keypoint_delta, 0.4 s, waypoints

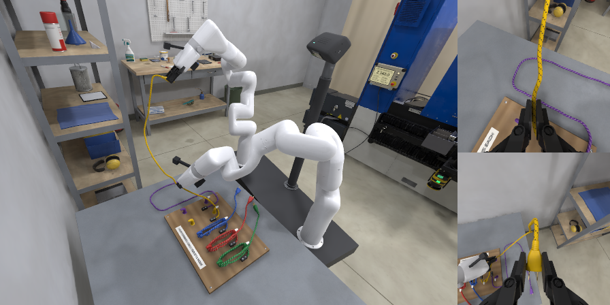R -231 290 995, -64 73 -25, -36 0 93, 23. L -160 696 744, -55 79 28, 45 0 89, 6. Camera 858, 4 56 82, 100 -8 0

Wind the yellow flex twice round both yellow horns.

R501509491492501522509502480 L491543422487501477498501484
